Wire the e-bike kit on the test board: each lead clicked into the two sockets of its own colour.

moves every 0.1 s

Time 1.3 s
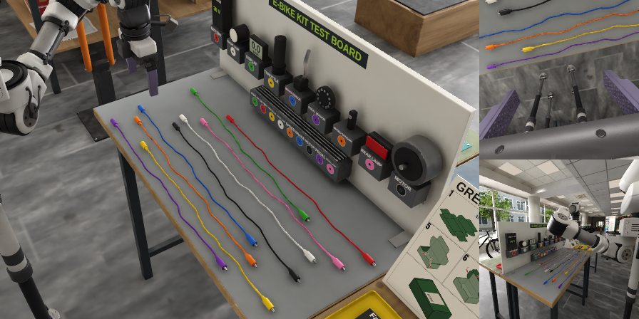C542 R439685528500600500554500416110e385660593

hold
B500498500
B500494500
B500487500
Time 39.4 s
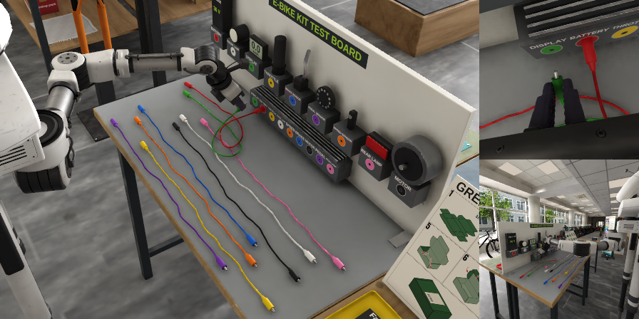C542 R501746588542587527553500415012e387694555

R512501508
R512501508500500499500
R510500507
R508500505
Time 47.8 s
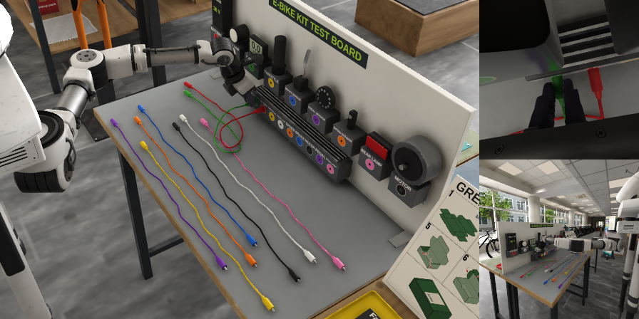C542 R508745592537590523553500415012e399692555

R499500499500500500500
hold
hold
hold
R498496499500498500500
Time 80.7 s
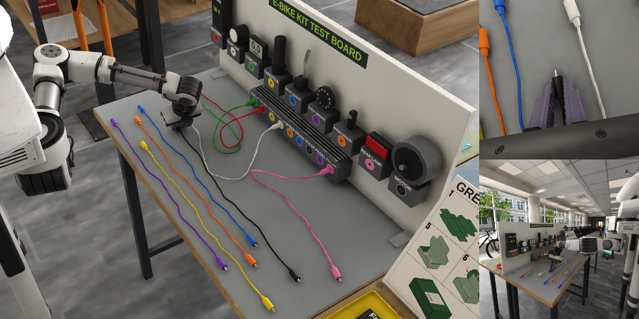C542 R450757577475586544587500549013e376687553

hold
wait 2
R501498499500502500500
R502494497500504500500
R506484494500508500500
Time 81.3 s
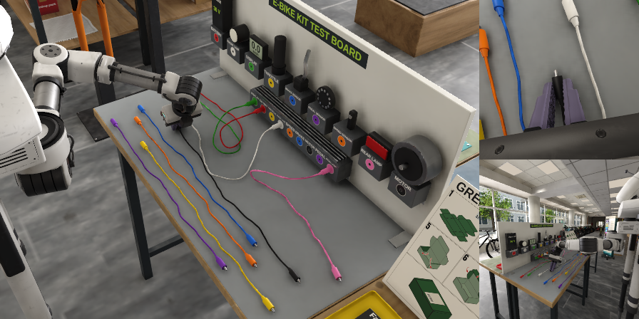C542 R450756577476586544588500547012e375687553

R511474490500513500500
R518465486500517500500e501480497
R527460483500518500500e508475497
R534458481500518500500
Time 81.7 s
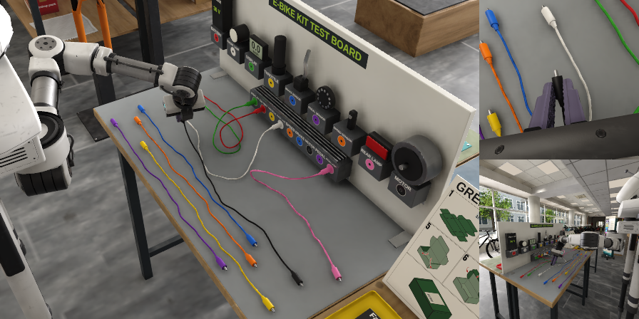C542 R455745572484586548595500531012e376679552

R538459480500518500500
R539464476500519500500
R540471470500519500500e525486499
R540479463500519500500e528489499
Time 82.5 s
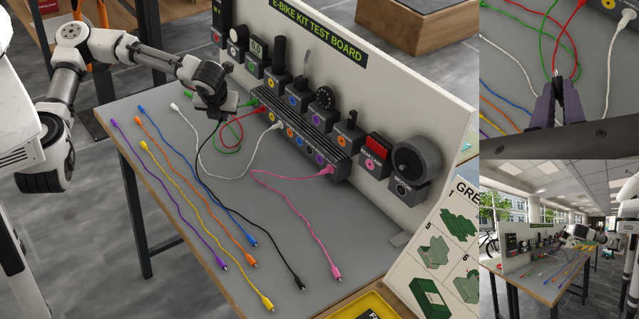C542 R488724543511587548597501476012e398670551

R538504453500518499500e537502496
R540507457500519500500e539505495
R543510462500520500500e539506493
R547513473500520500500
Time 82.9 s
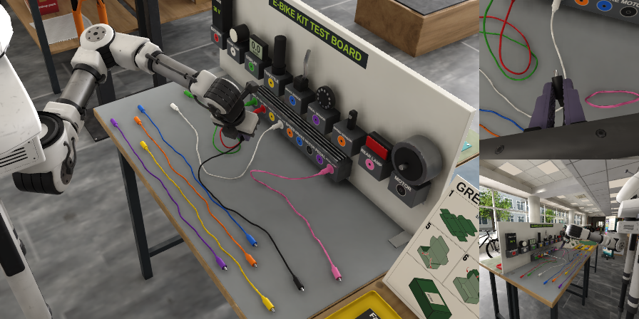C542 R502726527522587545589501455012e414672549

R549517486499520499500
R550522500499519499500
R548526511500519499500e519522498
R543528517500518500500e514521499
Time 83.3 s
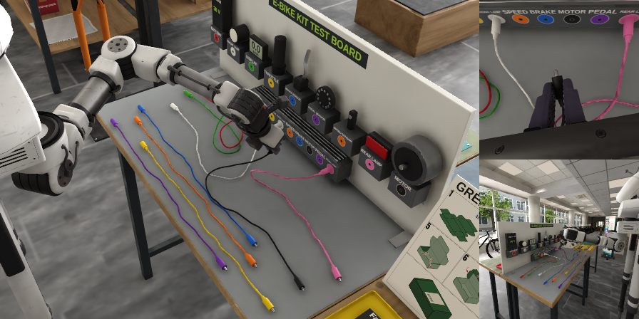C542 R524735523535587535571500430012e425679547

R536529517500517499500e510522500
R527526514500515499500e506520501
R517520510500511499500
R509511507500507499500
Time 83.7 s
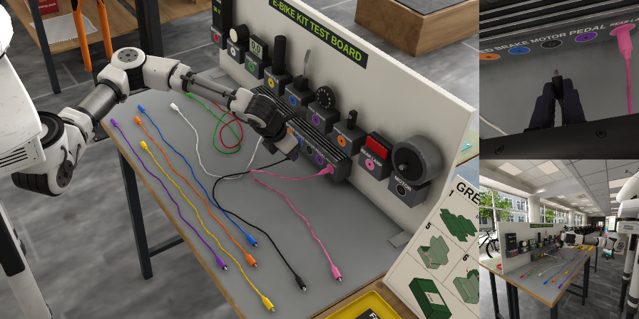C542 R536745528541587527555500416012e428687547

hold
hold
hold
R502500502
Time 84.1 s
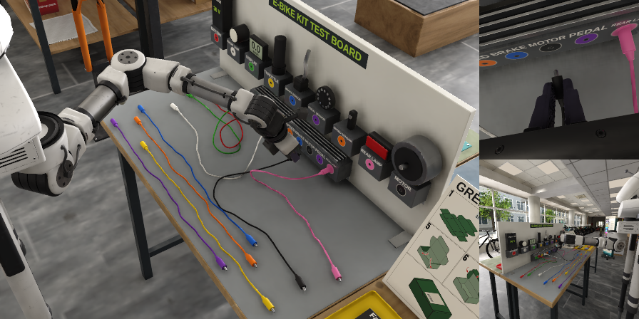C542 R537746529543586526553500415012e428688547

R506500504
R510500506
R512500508501500500500
R512500507
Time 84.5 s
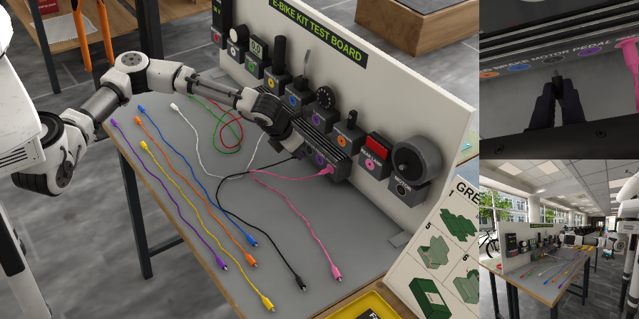C542 R541746532543586527553500415012e430689546

R510500506
R508500505500500499500
R507500505
R508500505501500499500
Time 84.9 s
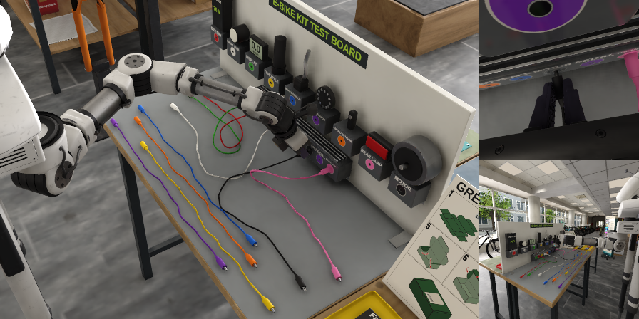C542 R544746533543586527553500415012e432690545

R510500506501500498500e503498498
R509501506501500498500
R509501506501500497500
R508501505
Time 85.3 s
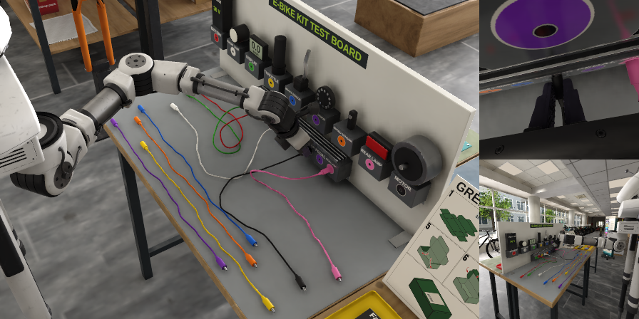C542 R545746534544586527553500415012e433689545

hold
R505501504501500499500
R503501502500500499500
R501501501500500499500
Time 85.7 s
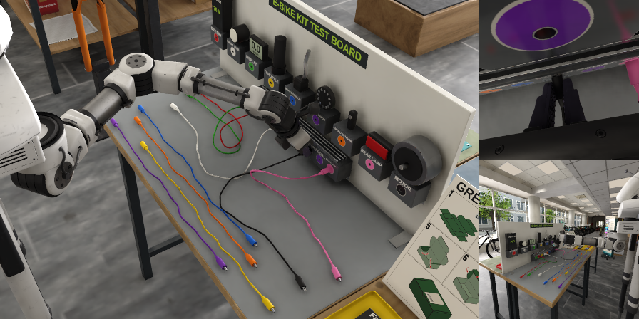C542 R545746534543586527553500415012e433689545

R499501499500500500500
hold
hold
R499501499499500500513
hold
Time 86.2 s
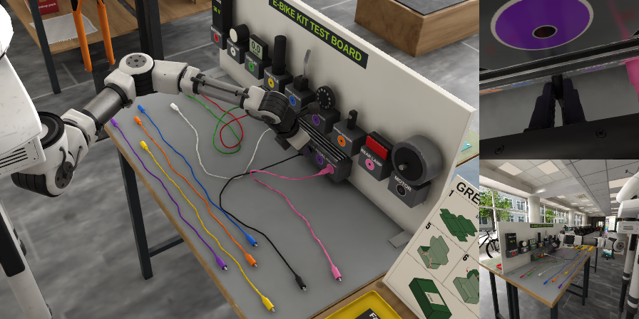C542 R545746534543586527553500415012e433689545

hold
hold
hold
hold
R500499500
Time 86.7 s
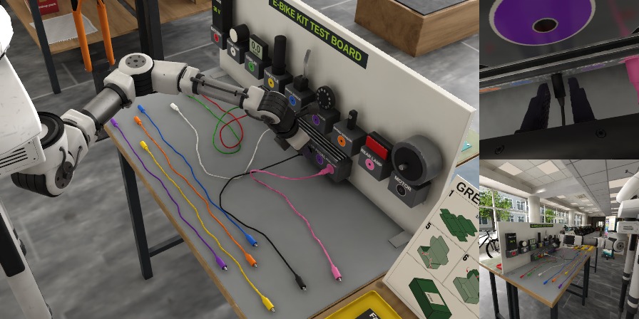C542 R545746534543586527553500415025e433690545

R499496499500503500500
R496491497500506500500
R492484493500510500500
R489479488500514500500
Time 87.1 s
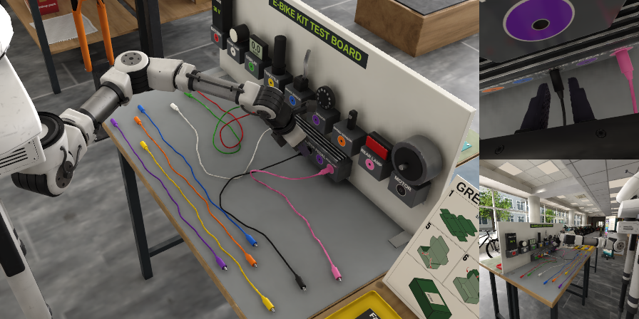C542 R542742532546586522544500410025e430688546

R487480482500517500500e481491507
R485486476500519500500e483493506
R485492471500520500500e484498506
R484495469500520500500e487501505
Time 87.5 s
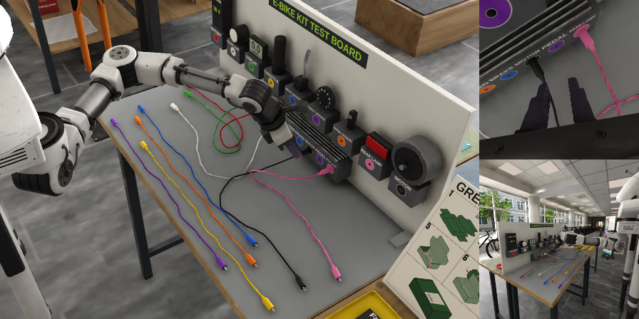C542 R536736522550586510519500402025e423686549

R484496467500519500500e489501504
R484497466500519500500e489502504
R484498467500520501500e492504503
R484498467499520501500e493505503
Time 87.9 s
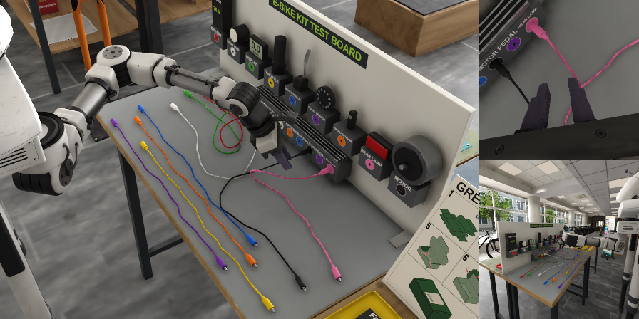C542 R530735509550586496492501400025e419687550

R484499467499520500500e493506503
R484500467500519500500
R483502468500519500500
R483502467500519500500
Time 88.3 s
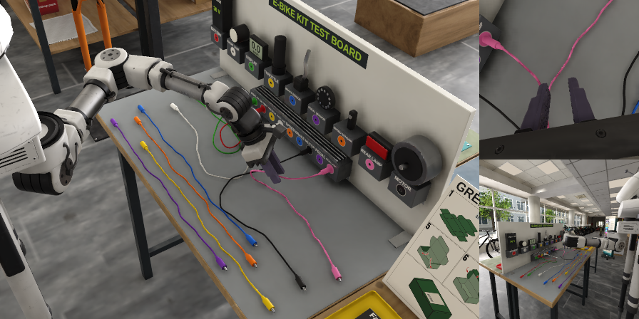C542 R523736495547586483465500406025e417689551

R483503467500520500500
R483503467500520500500e502507500
R483504467499519501500e504506499
R482505467500519501500e505506499
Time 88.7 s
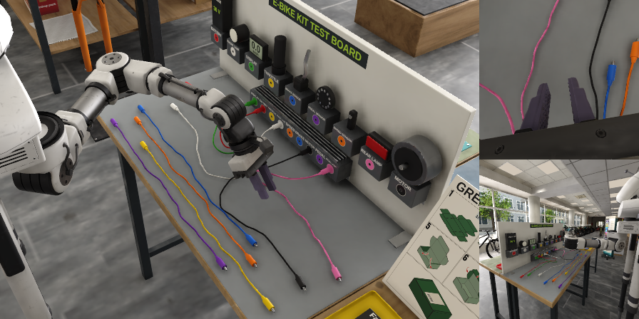C542 R517737484542587472444500417025e417692551

R482509467500519500500e507510498
R481512467500519500500e506512499
R482519468500518500500e508514498
R484522470500515500500
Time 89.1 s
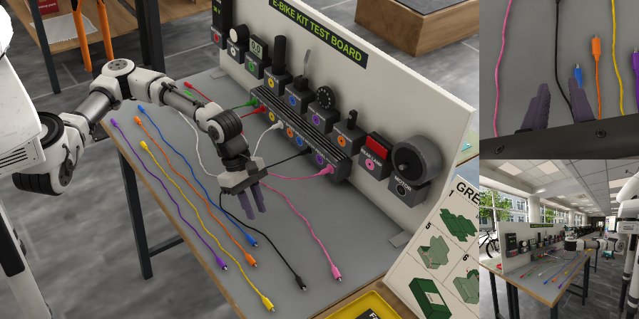C542 R508743469532587462423500437025e420697551

R488519478500511500500
R491514486499507500500
R496507494
R499503498500501500500
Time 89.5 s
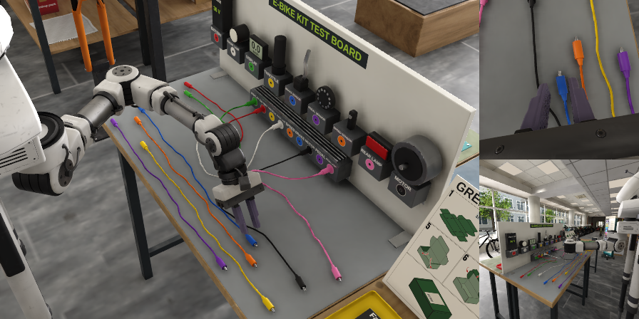C542 R505748464529586459418500443025e422701550

hold
hold
hold
R500505499
R501511498
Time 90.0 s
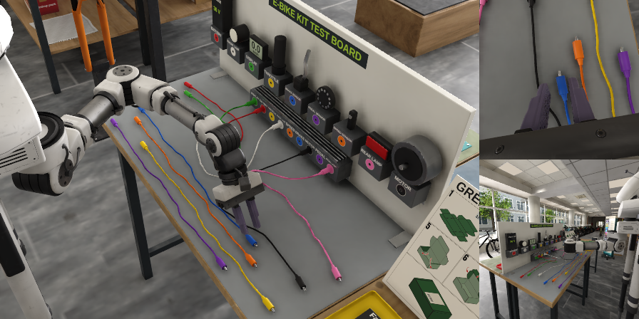C542 R505748464528587459417500444025e422701550

R501518497
R501520498e503507498
R500518499
R500513500
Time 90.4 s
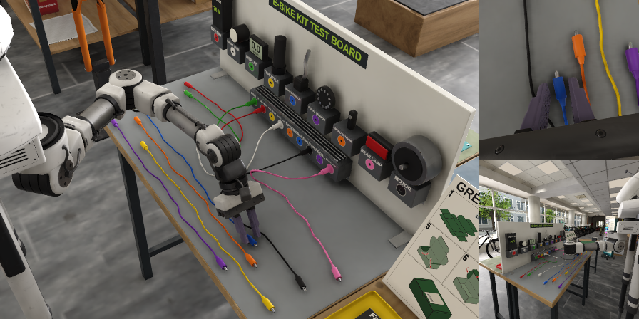C542 R506756463528587459417500444025e423704549

R500507500
R500503500
hold
R500502500500500501475
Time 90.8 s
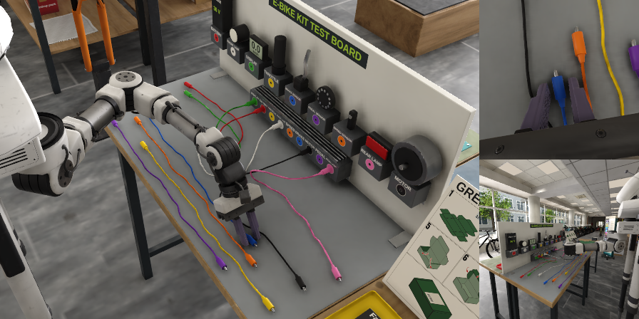C542 R506757463529586459417500444025e423705549

hold
hold
hold
hold
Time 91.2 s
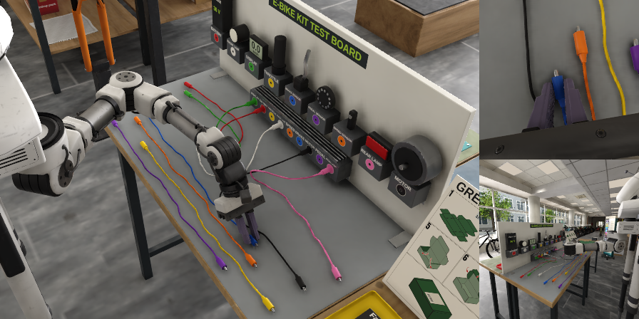C542 R506757463529587459418500443014e423705549

hold
R499501499500499501500
R498498501500497500500
R498492503500495500500
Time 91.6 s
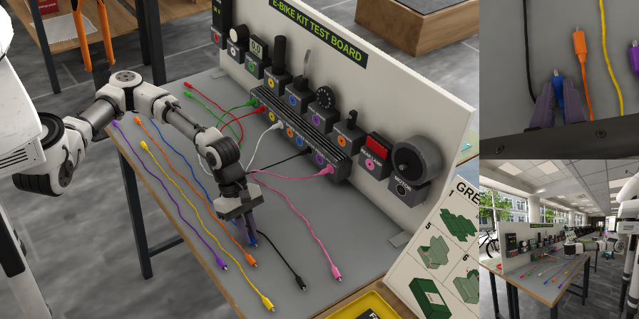C542 R505757464530587460419500441012e423705550

R498480509500491500500
R499471514500486501500e490481504
R507470520500483500500e491478504
R516472524500482500500
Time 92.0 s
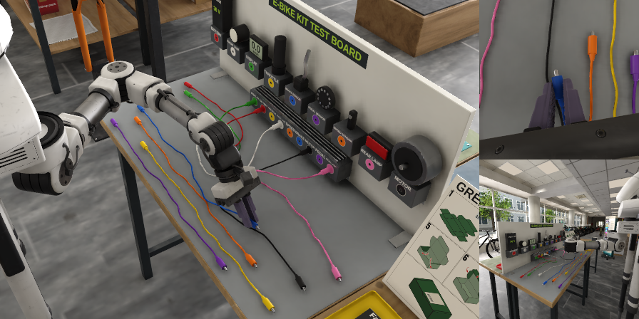C542 R507746470537587466432500427012e419699551

R525476528500481500500
R529477530500480500500e504482498
R531479531500481500500e508482496
R530479531500481500500e508483496
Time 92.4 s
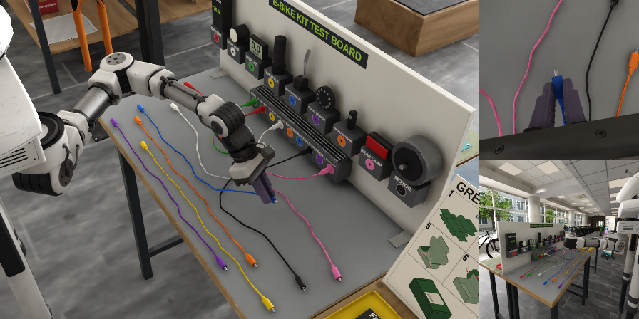C542 R518737481544587477454500411012e420692550

R529481532500481500500e508485496
R526482533500481500500e506484496
R522484535500481500500
R518488537500480500500
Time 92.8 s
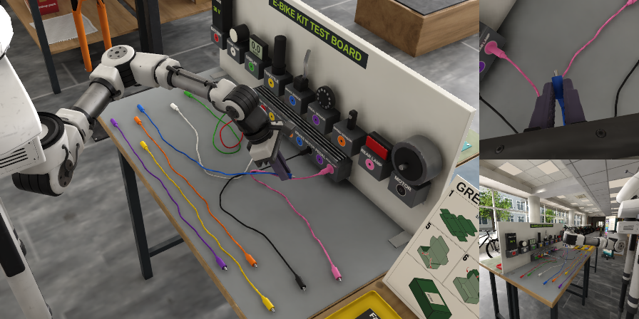C542 R529730495548587489479499402012e423686549

R512492540501480500500
R507497543501481500500
R500501546501481500500e486493504
R495506547500481500500e484497505
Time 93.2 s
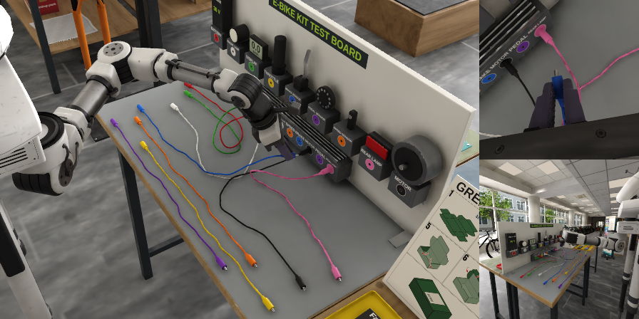C542 R531729512550587503506500400012e420683549

R492510546500481500500e484499505
R491516544500481500500e485504505
R492521540500481500500e489506504
R494525535500481500500e496507502
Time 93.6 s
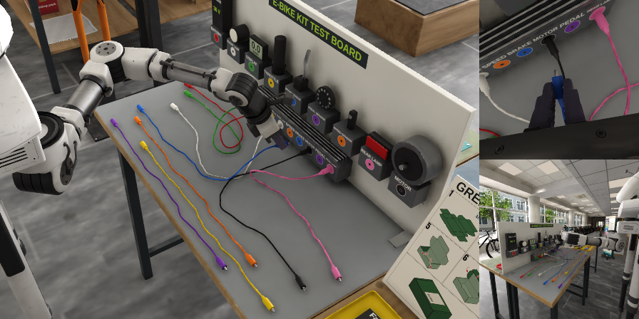C542 R528736530547587516532499405012e415684551

R500527529501482500500
R506527523501483500500
R509522515500487500500
R507514508500492500500
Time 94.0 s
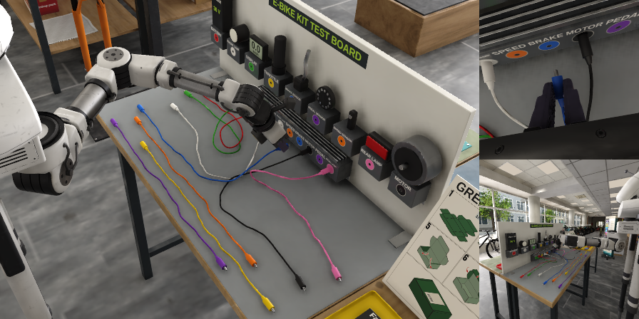C542 R530745538543587526551500414012e418688551

R504506503
R501502500500499500500
hold
R500500500
hold
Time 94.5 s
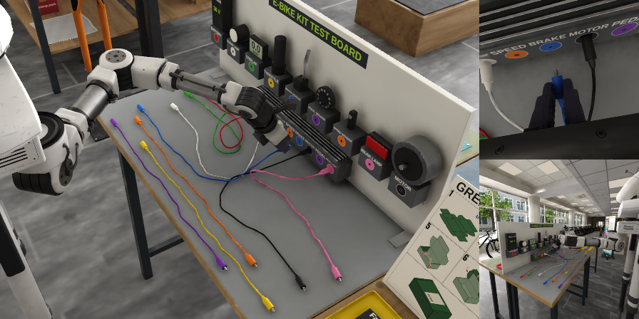C542 R530746539542587527553500415012e419689551

R502499501
R504500502
R508500504
R511500507e508498497
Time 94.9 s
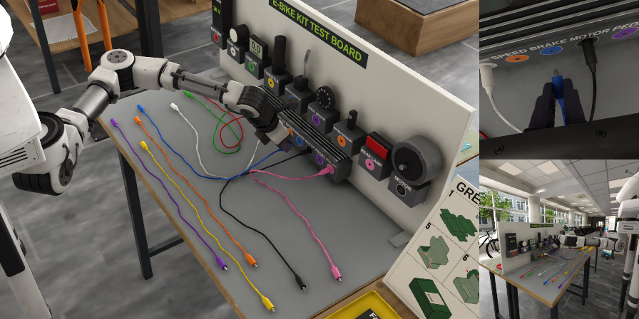C542 R532746540542587526553500415012e420690550

R512500508501500499500
R511499508
R509500506
R508500506
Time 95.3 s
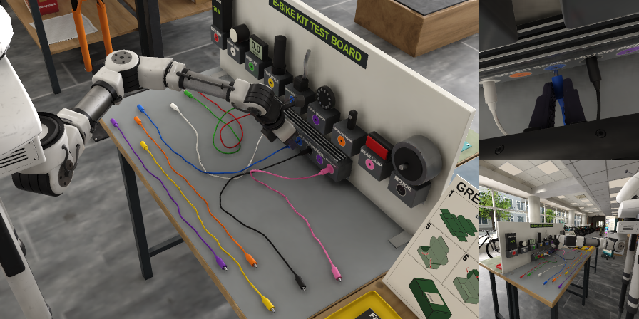C542 R536746542543586527553500415012e423690549

R507500505
R508500505501500499500
R509501506501500498500
R509501506502500497500
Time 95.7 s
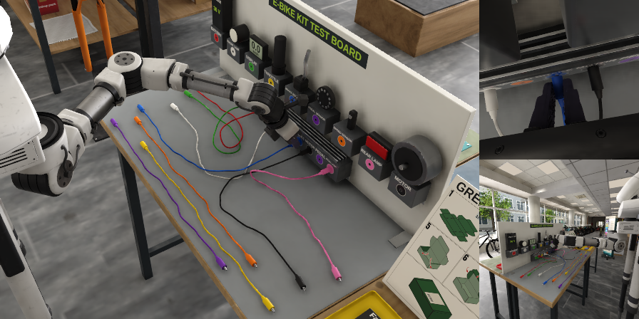C542 R538746544543586527553500415012e425690548

R508501505
hold
R506501504501500498500
R503501503500500499500
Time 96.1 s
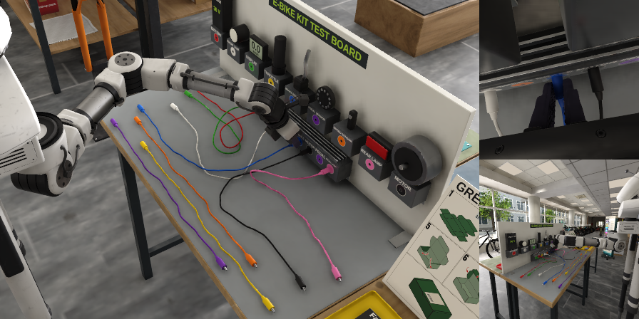C542 R539746544543586528553501415012e425691548

R501501501
R500501500500500500500
R499500499
hold
hold
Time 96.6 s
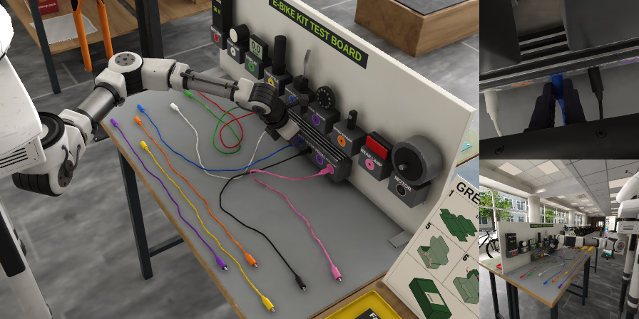C542 R539746544543586528553501415012e425691549

R499500499499500500513
hold
hold
R499501499500500501500
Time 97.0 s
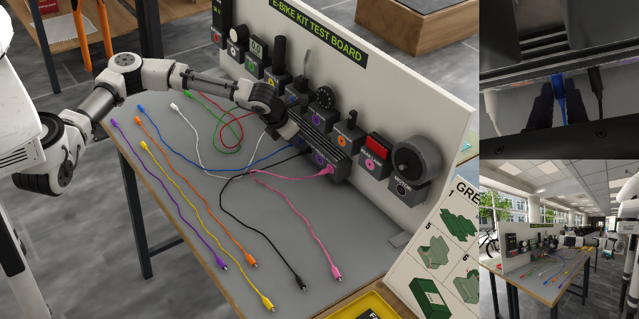C542 R539746544543586527553500415016e425691549

R499500500
hold
hold
R498496499500498500500e499495500
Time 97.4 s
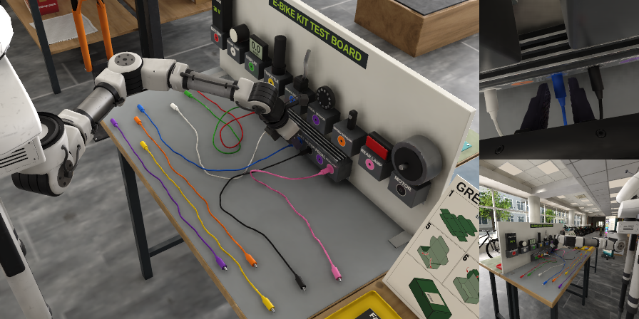C542 R538746544543586527553500415025e425691549

R495492498500495500500e500489499
R490485497500490500500
R484481497500485500500
R473480502500483500500
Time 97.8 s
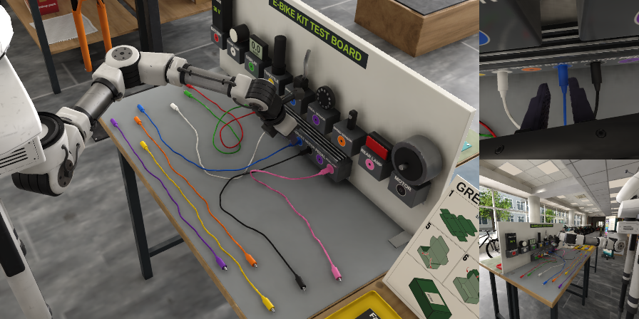C542 R533740543538586533566500425025e424686548

R462485509500482500500
R452491516500481500500e469488508
R448495519500481500500e464489508
R446497521500481501500e462490507
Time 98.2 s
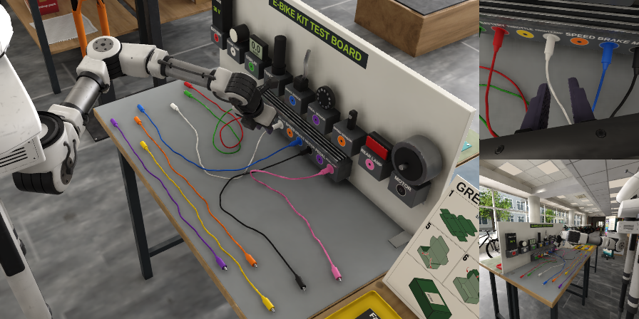C542 R514736549529586542583500444025e413681551

R446498521499482501500e462492505
R446497521499482501500e461493504
R445498521500481500500e461493502
R445499520500481500500e461496501
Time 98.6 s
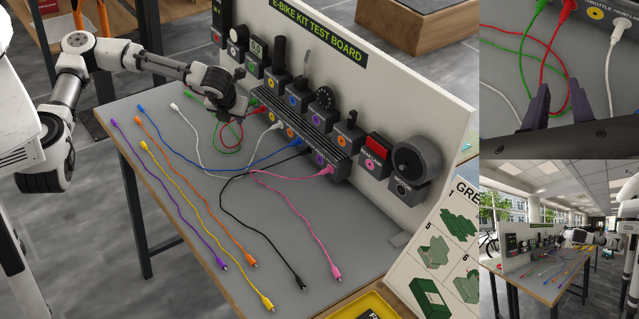C542 R492735558517586548594500467025e397678553

R445500520500481501500e462495499
R446500520499482501500e462495497
R446501520500482501500
R446502520500481500500
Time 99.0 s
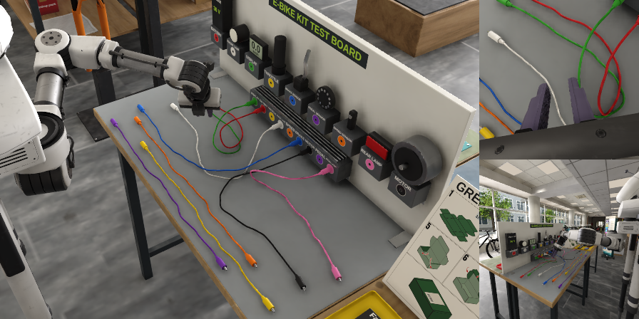C542 R470735566504586550600500492025e381676552

R446503519500481500500e462499493
R446503520500481500500e462498491
R445503519500482501500e463498489
R445504519499482501500e463500488
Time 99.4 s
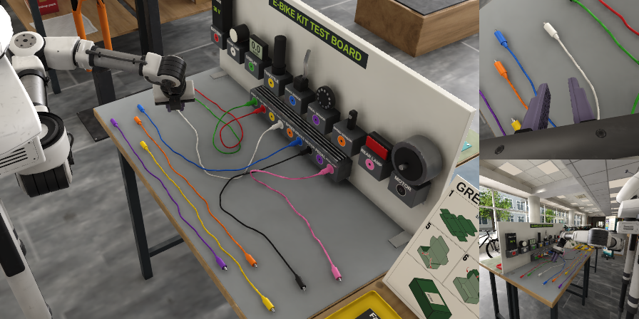C542 R448737574491586550598500518025e365676549

R447505518499482500500e467503488
R450509517500482500500e469503488
R454514516500483500500
R460519513500484501500
